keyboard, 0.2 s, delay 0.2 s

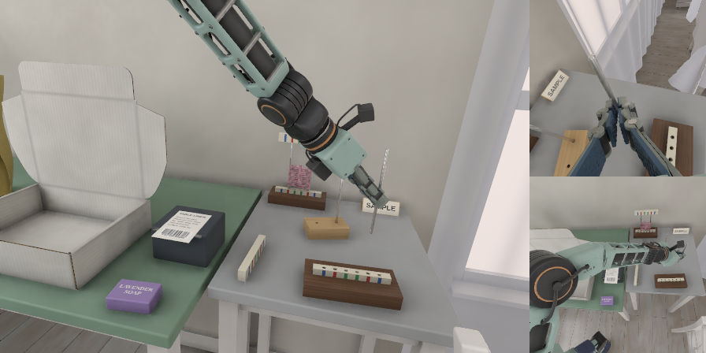R 232 231 562, 71 66 25, 32 1 -95, 4. Camera 389, 2 34 94, 100 -5 0

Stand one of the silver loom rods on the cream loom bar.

> a13 f5 s26 e1 x4
